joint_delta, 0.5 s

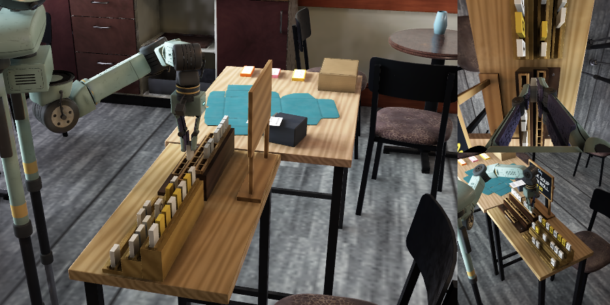R joints -26 107 71 107 67 102 27, 598 -229 168, 0 -1 -100, -91 41 0, 11. Torso joints 585. Base. Camera 438 -1716 852, 16 89 -43, 98 -18 0

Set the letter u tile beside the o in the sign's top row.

R471478519472536503568497 B500500500
